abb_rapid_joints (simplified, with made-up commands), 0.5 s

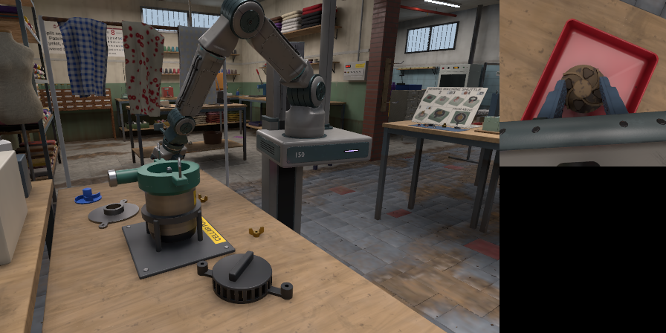R joints 55 53 -34 115 -7 4 70, 33 -522 44, -38 -33 -86, -67 74 1, 44. Torso joints 531. Base. Camera 1102 -508 355, -93 26 -27, 28 96 -1
MoveAbsJ [55.2,53.0,-34.1,114.6,-6.6,3.8,70.4], v10, fine, tool0;
g_MoveTo 43.9;
Set_torso [531.2];
Set_base [0.0,0.0,0.0];

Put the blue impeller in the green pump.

MoveAbsJ [60.2,49.5,-29.9,106.0,-10.7,10.1,63.7], v150, fine, tool0;
